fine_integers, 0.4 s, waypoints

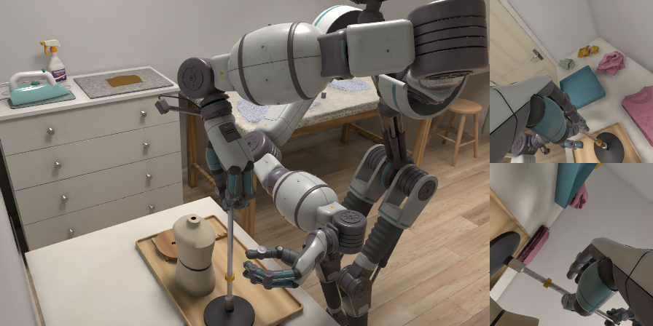R 630 351 176, 87 -49 1, 49 87 0, 32, tips 21 32 153, 30 84 155, 6 84 154. L 681 327 342, 0 -1 -100, 24 -97 1, 0, tips 23 -48 153, 33 -66 153, 9 -71 155. Camera 976 1015 833, -38 -79 -48, -91 42 3
63043,35105,17577,4055,15254,-4050,3202,2111,3191,15309,2954,8435,15467,576,8431,15448,68117,32685,34227,31081,3798,-66,17,2270,-4801,15282,3280,-6580,15326,853,-7136,15466

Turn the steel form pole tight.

62928,35198,17673,4051,15234,-4049,3229,2133,3258,15306,2951,8428,15469,574,8447,15453,67625,32593,34224,29157,-11317,76,0,2082,-5734,14980,3288,-6321,15236,855,-6724,15273
